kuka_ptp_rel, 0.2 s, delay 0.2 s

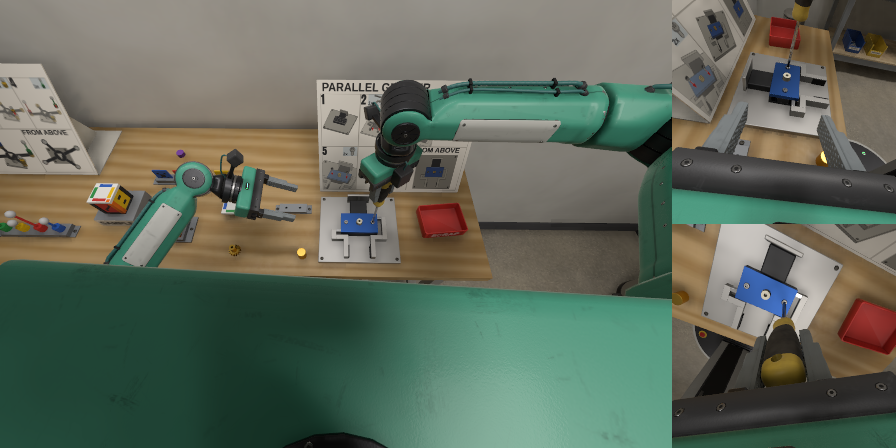R joints 84 32 -94 121 81 -86 -128, 447 -76 193, 1 1 -100, 60 -80 0, 33. L joints 3 37 -16 117 92 -69 119, 444 134 133, 6 -90 -43, -100 -6 0, 74. Torso joints 707. Base. Head 4 63. Camera 117 4 678, 45 3 -89, 6 -100 0

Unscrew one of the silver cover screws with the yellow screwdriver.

R: PTP_REL {A1 0.39, A2 0.13, A3 0.57, A4 0.38, A5 0.63, A6 -0.39, A7 -0.36}
R: GRIP(0.2)
L: PTP_REL {A1 -0.08, A2 0.03, A3 0.05, A4 0.06, A5 0.02, A6 0.02, A7 -0.03}
